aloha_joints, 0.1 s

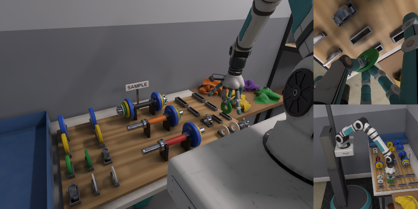R joints 38 48 91 0 40 52, 522 -360 124, 0 0 -100, 1 -100 0, 6, tips 0 -12 146, 97 -32 141, 6 9 146, -6 9 146, -95 -31 143. Torso joints 777. Base. Camera -9 324 561, 76 -41 -50, -46 -89 1
[0.662, 0.841, 1.589, 0.000, 0.704, 0.903, 0.04, 0.000, -0.012, 0.146, 0.097, -0.032, 0.141, 0.006, 0.009, 0.146, -0.006, 0.009, 0.146, -0.095, -0.031, 0.143, 0.777, 0.000, 0.000, 0.000]

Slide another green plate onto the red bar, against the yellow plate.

[0.615, 0.740, 1.763, 0.000, 0.636, 0.950, 0.12, 0.000, 0.019, 0.123, 0.094, -0.031, 0.143, -0.009, -0.013, 0.126, 0.009, -0.015, 0.126, -0.100, -0.033, 0.139, 0.777, 0.000, 0.000, 0.000]
